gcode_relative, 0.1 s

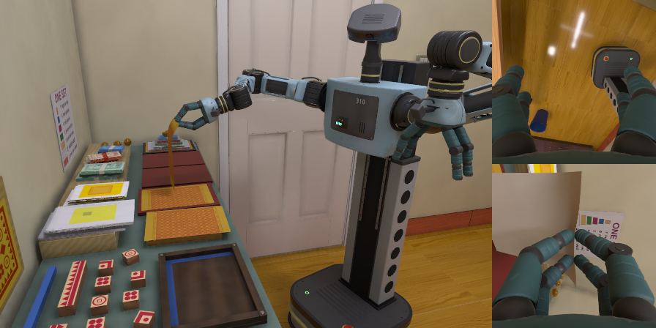R 630 -283 206, 91 -28 -32, 31 -10 95, 0, tips 19 -7 132, 19 9 132, -19 7 133, -19 -8 133. L 367 435 235, 0 0 -100, 0 -100 0, 112, tips 19 66 131, 19 -66 131, -19 -66 131, -19 66 131. Base. Camera 1051 810 472, -50 -80 -34, -85 53 1

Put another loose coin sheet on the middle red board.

T1 G91 G1 X-1.3 Y-23.0 Z-1.3
